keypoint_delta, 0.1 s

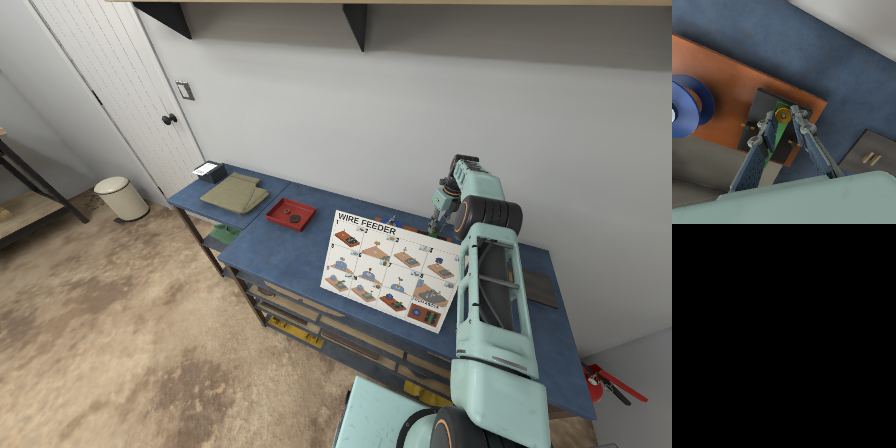R 406 657 628, 0 100 -1, 97 0 26, 26. Base. Camera 1543, 0 71 70, 100 0 0

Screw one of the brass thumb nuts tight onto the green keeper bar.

R500500503524500518475500486 B500500500
